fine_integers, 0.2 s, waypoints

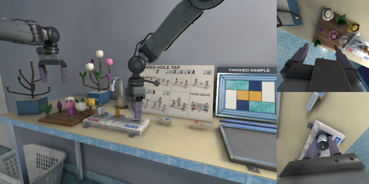R 320 -238 62, 0 0 -100, -93 -36 0, 36. L 389 172 196, 0 0 -100, 0 -100 0, 94. Base. Camera -267 -299 275, 98 9 -20, 9 -100 0
31994,-23818,6201,-25909,17755,4,3640,38943,17233,19642,31414,3,-4,9400,0,0,0

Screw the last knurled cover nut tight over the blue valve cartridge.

31977,-23829,6220,-21267,23113,0,2559,38946,17217,19633,31416,1,1,9400,2,0,0
